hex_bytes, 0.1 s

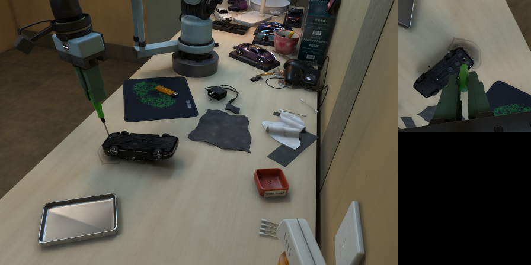R -199 335 569, 15 99 -3, -73 14 67, 14. Camera 484, 2 60 80, 100 -4 0

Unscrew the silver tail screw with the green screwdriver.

7EB7F17EA7F880F7ECF17
